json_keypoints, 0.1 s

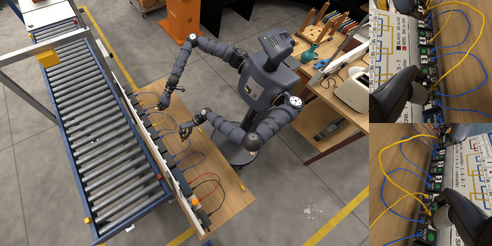R 643 -305 150, 59 -28 -76, 43 90 0, 4, tips 16 33 124, 16 60 126, 7 45 64, -10 42 57, -22 41 52. L 616 -15 157, 50 44 -74, -65 76 0, 2, tips 15 -36 124, 16 -61 126, 7 -45 63, -10 -42 57, -22 -42 51. Base. Camera 850 426 1227, -24 -43 -87, -86 51 -2
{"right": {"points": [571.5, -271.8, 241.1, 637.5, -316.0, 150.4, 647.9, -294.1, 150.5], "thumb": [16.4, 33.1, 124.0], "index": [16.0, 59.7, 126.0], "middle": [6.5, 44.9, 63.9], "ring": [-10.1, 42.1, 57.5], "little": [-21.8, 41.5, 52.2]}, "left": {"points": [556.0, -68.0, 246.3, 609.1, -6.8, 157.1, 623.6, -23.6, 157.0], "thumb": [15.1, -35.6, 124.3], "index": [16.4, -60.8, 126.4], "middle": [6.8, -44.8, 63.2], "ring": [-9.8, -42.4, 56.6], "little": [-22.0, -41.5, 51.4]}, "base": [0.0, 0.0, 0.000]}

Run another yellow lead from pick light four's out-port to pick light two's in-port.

{"right": {"points": [573.1, -270.9, 228.3, 643.8, -305.2, 137.1, 650.5, -286.3, 137.3], "thumb": [17.4, 40.7, 122.2], "index": [17.0, 52.3, 123.9], "ring": [-10.5, 41.9, 57.1], "little": [-21.1, 40.8, 51.5]}, "left": {"points": [562.3, -60.4, 231.2, 625.3, -9.9, 141.9, 635.7, -26.9, 141.8], "thumb": [17.1, -53.4, 118.4], "index": [18.4, -42.0, 119.5], "middle": [6.8, -44.8, 63.7], "ring": [-10.8, -43.4, 55.6], "little": [-22.0, -41.5, 50.4]}, "base": [0.1, 0.0, 0.000]}
